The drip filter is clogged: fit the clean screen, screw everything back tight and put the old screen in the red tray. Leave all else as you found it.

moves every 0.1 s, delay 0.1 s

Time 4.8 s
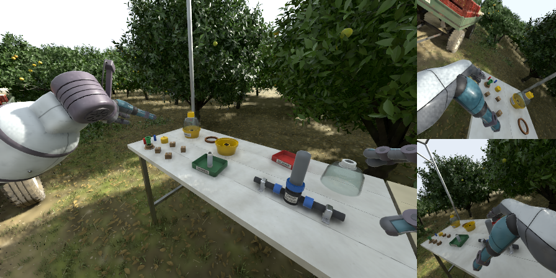C522 R573541299441554560553470579119t521486652i530630654m506630655e627616190 L432533389542545579590486460119t521513652i530370654m506370654e345571306 E535523

hold
B500502500
B500506500
B499511499
B499517499
B499523499
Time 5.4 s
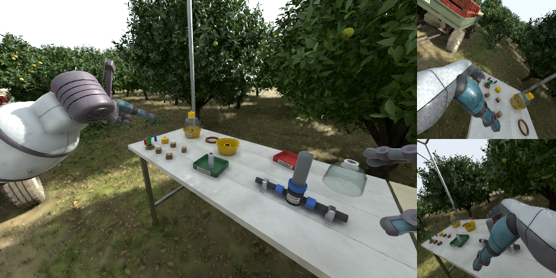C522 R573541299441554560553470579119t521486652i530630654m506630655e627616189 L432533389542545579590486460119t521513652i530370654m506370654e346571305 E535523

B499528499
B499531499
B499534499
B498536498
B498537498
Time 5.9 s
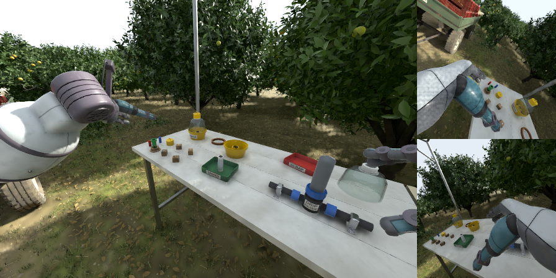C522 R573541299441554560553470579119t521486652i530630654m506630655e628616189 L432533389542545579590486460119t521513652i530370654m506370654e347571305 E535523

B498537498
B498537499
B499535499
B499532499
B499528499
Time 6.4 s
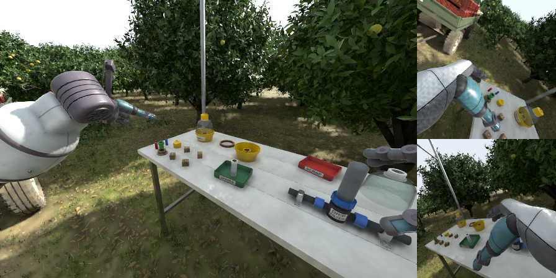C522 R573541299441554560553470579119t521486652i530630654m506630655e628616189 L432533389542545579590486460119t521513652i530370654m506370654e347571305 E535523

B499524499
B499520499
B499514499
B499508499
hold
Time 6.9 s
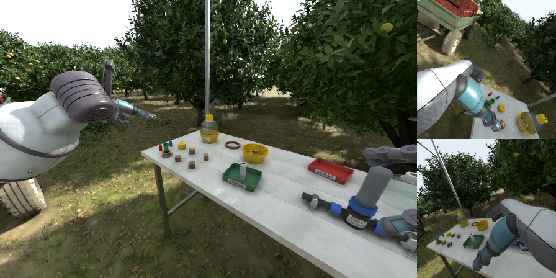C522 R573541299441554560553470579119t521486652i530630654m506630655e628616189 L432534389542545579590486460119t521513652i530370654m506370654e346571305 E535523

hold
hold
hold
hold
E495501
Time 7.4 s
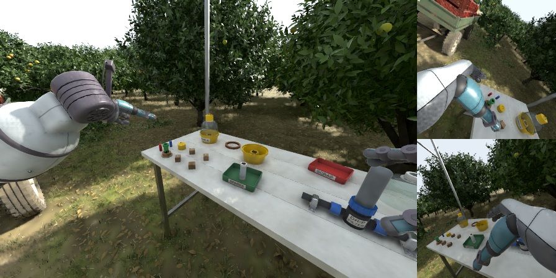C522 R573541299441554560553470579119t521486652i530630654m506630655e627616189 L432533389542545579590486460119t521513652i530370654m506370654e345571306 E535523

E474506
E441513
E409520
E389524
E389524
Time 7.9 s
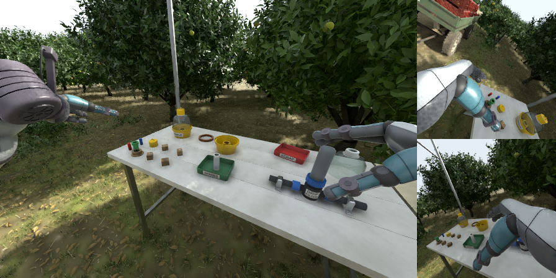C525 R554540315428554544533470590119t521486652i530630654m506630655e632614222 L395532368522545587597486483119t521513652i530370654m506370654e331570267 E521526

E408519
E442512
hold
hold
hold
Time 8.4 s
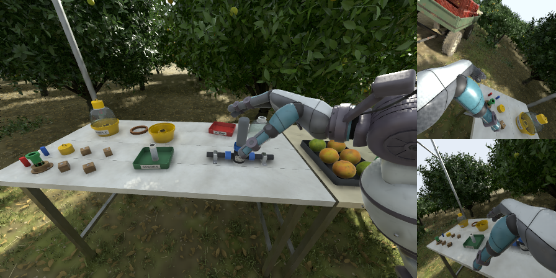C530 R518538330417554514497470595119t521486652i530630654m506630655e625613272 L350530320488545589597486520119t521513652i530370654m506370654e329568202 E499530

hold
hold
hold
hold
Ri501500500
Ri502500500m501500500
Ri503500500m502500500
Rm503500500
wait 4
R511496514497509498500t500502501i501495501m500498500
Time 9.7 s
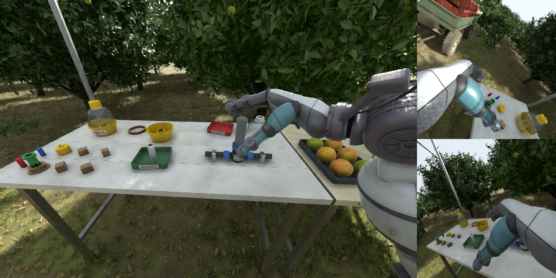C530 R518538330417554514496470595119t521486652i533629654m509630655e625613273 L350530319488545589597486521119t521513652i530370654m506370654e329568201 E499530

R523493529493518495500t500505501i501492501m500494500
R531492540490524494500t500508501i500490500m500491500
R534498544489527495500t500510501i500490500m500490500
R535510545489527495500t500511501i500496500m500490500
R533523544490524496500i500496500m500495500
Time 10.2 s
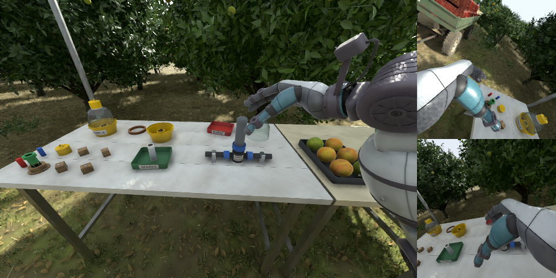C530 R532537347429563532529483594103t521495653i534616655m509620654e629600281 L350530319487545589597486521119t521513652i530370654m506370654e329568201 E499530

R531533541491521497500m500495500
R528541537492518498500t500497499i500499500m500499500
R521543532493516498500t500506501i500493501m500492500
R514543528494514499500t500498499i500499500m500499500
R504540522495511499500t500500499
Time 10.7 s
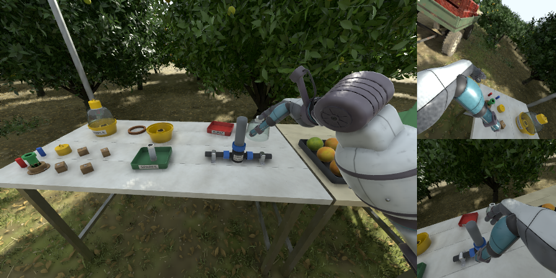C530 R546556367444571543557496582088t522503655i534611655m509611655e630601280 L350530319488545589597486521119t521513652i530370654m506370654e329568201 E499530

R496538516496508499500t500498499
R492533512497506499500t500507501i500496501m500496500
R491527509498505500500t500501500i500501500m500501500e492510499
R494516504m500501500
R497506501
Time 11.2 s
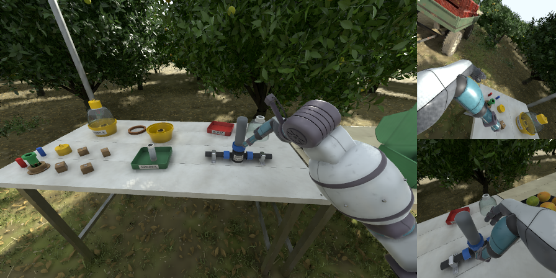C530 R545573374450574545567500574087t522504654i534611655m509612655e625608278 L350531319487545588597486521119t521513652i530370654m506370654e329568201 E499530

Ri500501500
hold
R499501501i500498500m500498500
R495508506t500504500i500496500m500495500
R490515512i500496500
R487519515t500504500i500495500m500495500
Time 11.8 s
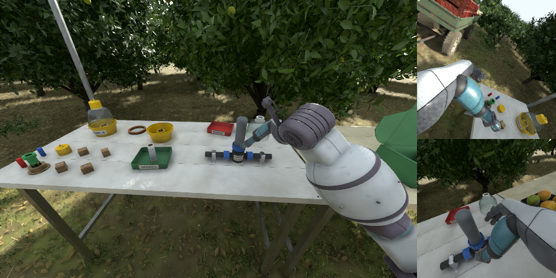C530 R543575375450574545567500574088t521503653i534612655m509611654e624609279 L350531319488545589597486521119t521513652i530370654m506370654e329568201 E499530

R487519515t500504500i500496500m500496500
R488517512i500496500
R490514510t500504500
R492512508t500508500i500496500m500495499
R493511506t500499500i500499500m501500500
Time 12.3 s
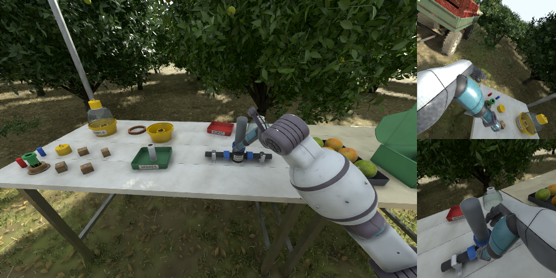C530 R537584382450574545567500574076t522509653i534605655m509605655e618613280 L350531319487545588597486521119t521513652i530370654m506370654e329568201 E499530

R495507503t500499500i500501500m500501500
Rt500498500
Ri500501500m500501500
Ri500498500m500498500
Rt500504500i500495500m500495500
Rt500507500i500492500m500491500
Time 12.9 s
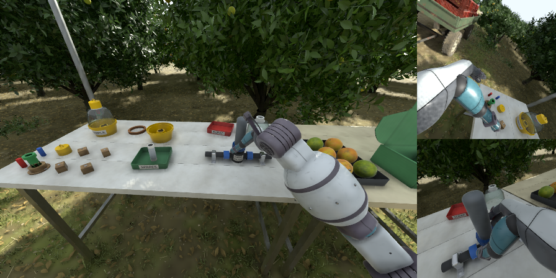C530 R535587384450574545567500574074t521511654i534605655m509605654e616615280 L350531319488545589597486521119t521513652i530370654m506370654e329568201 E499530

Rt500510500i500490500m500490500
Rt500511500i500489500m500489500
Rt500510500i500495500m500495500
R500500501t500497500i500495500m501500500
Rt501514498i499492499m500492498
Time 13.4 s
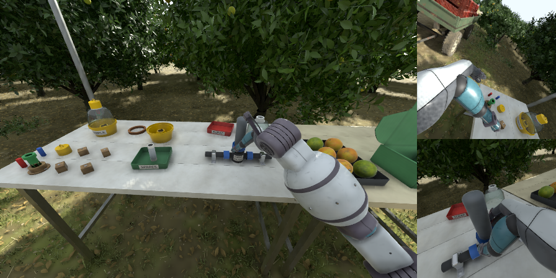C530 R535587384450574545567500574052t521520654i534592655m509593655e616615280 L350531319488545589597486521119t521513652i530370654m506370654e329568201 E499530

Rt502532492i499484496m499484495
R500500500t504547485i498479494m499478492
hold
Rt505547485i497477494m499476492
hold
Rt504543487i498479495m499478493
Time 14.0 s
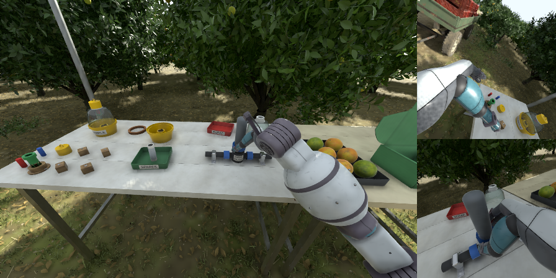C530 R535587384450574545567500574048t521522653i534589654m509591654e616615280 L350531319488545589597486521119t521513652i530370654m506370654e329568201 E499530

Rt504538490i498481496m500481495
R501500500500497500500t503532493i498485497m500484496
R501501501500484500500t502526495i498488498m500487497e520491490
R501501503500469500500t501522496i499490498m499489497
R501501504500460500500t501519497i499491498m500490498
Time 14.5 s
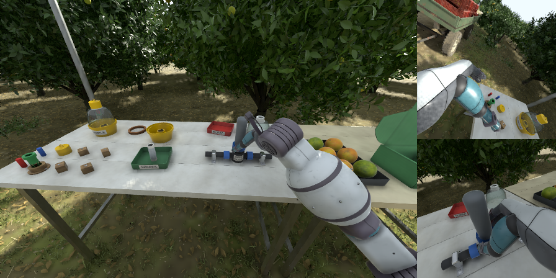C530 R536587384447575540560500580049t522521653i534590655m509591654e620613279 L350531319488545589597486521119t521513652i530370654m506370654e329568201 E499530

R501501504500458500500t501521496i499490498m500489497
R501501505500458501500t501529494i498485497m500485496
R500501505499458501500t502536491i498482496m499481494
R499501505499459501500t503540489i497480495m499479493
R498501505500459501500e476490533
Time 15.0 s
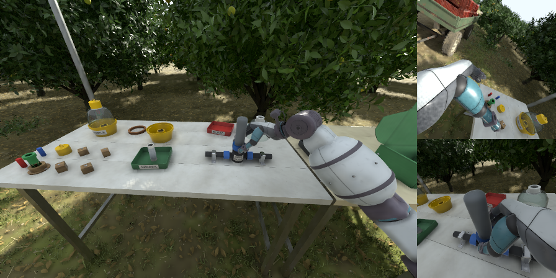C530 R536587384434575495492500600049t522522653i534590655m509591654e630602278 L350530319488545589597486521119t521513652i530370654m506370654e329568201 E499530

R498501505500458501500t503539489m499480494
R497500505499458500500t502538490
R496500505499458500500t501536490i498481495m499481494
R496500504499458499500t501534492i498483496m499482495
R495500503500458499500t501531492i498484496m499484495e451461548
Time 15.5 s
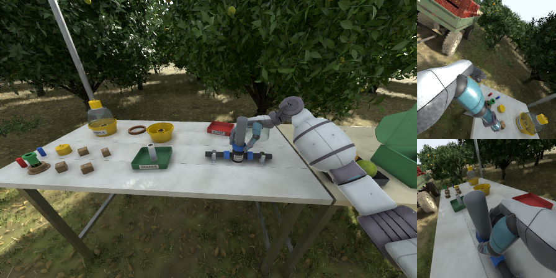C530 R535587385454574452427499569049t523522653i534590655m509591654e614594298 L350530319487545588597486521119t521513652i530370654m506370654e329568201 E499530

R495500503500461499500t501529494i498485497m499484496e460451542
R497500502499475499500t500528494m500485496e476462526
R500500501499490499500i498486497m500486496
R501500501500498499500t500528494i498487497
hold
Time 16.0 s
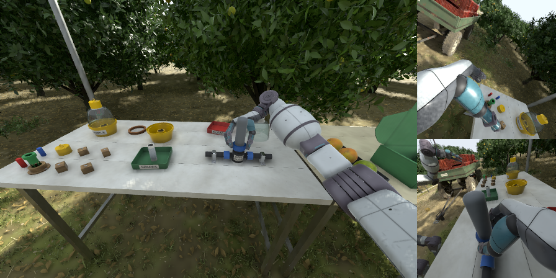C530 R535587385483574435403499524049t522521653i534589655m509590654e598578315 L350531319487545588597486521119t521513652i530370654m506370654e330568201 E499530

R501500501500499499500t500522496i499489498m499489497
R502500501500498499500t500508499i500496499m500496499
R502500500500497499500t500499500i500501500m501500500e500492503
R502501500500499499500m500501500e506491501
R503500500499505500500t500499500e514496496
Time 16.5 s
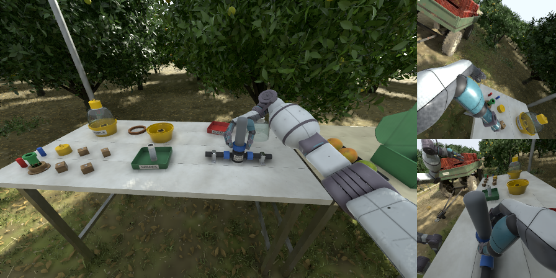C530 R535587385485575435402499521051t523520653i535591655m510592654e598577315 L350531319488545589597486521119t521513652i530370654m506370654e329568201 E499530

R504501499499519500500t500499500i499500500
R506501498500533500500t500497500i499502500m500502500
R507500496500540500500t500495500i499507500m500506500
R506499495500542501500t499494500i500511500m500509500e555528450
R504499494501542502500t499497500i500510499m500507500
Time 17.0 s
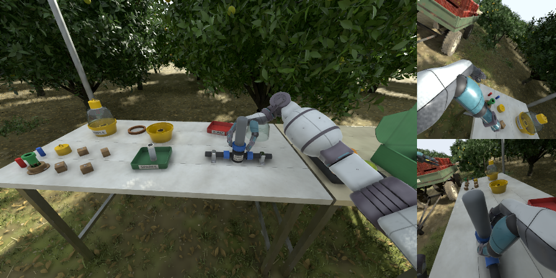C530 R535587385463575445417501556059t522517653i534596655m509596655e615582303 L350530319488545589597486520119t521513652i530370654m506370654e329568201 E499530

R502500494501542502500t499500500i500503500m500503500
R502500494500541501500i500498500
R501500493500539501500m500499500
R500500493501537501500
R498500493501536501500
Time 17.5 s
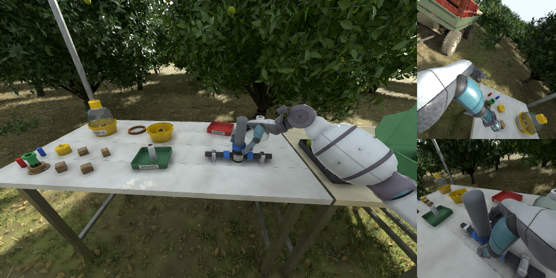C530 R536587384436575483476501597067t521514653i534602655m509602655e638588280 L350530319488545589597486520119t521513652i530370654m506370654e329568201 E499530

R498500494501537501500
R497499494500538501500
R496499495500539501500t500503500i500497500m500497500
R496499496501541500500t500506500i500493500m500493500
R496499496501535500500t500509500i500491500m500490500
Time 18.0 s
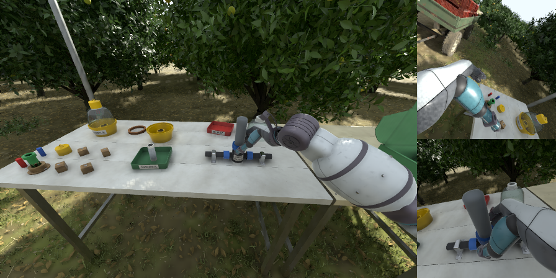C530 R536587383439574527541501591066t521515654i534601655m509601655e639592275 L350530319487545589597486521119t521513652i530370654m506370654e329568201 E499530

R496499497501522500500t500511500i500495500m500494500e477509519
Rt500504500i500494500m500499500e490501510
R500499500500500499500t501506499i499495499m500495498
R501500501499490499500t502518497i499490498m499489497
R502501503499475499500t503529493i498485496m499485495
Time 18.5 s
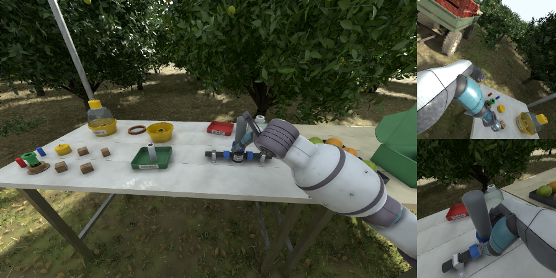C530 R535587383451574546568500573052t521521654i534593655m509594655e630597282 L350530319487545588597486521119t521513652i530370654m506370654e329568201 E499530

R502501504500464500500i499486497m499486496e533479476
R503500504500460500500t502530493i499484497m500485496e529476480
R502500504500461501500t501529493m500485497
R502500505500462501500
R501500505500463501500
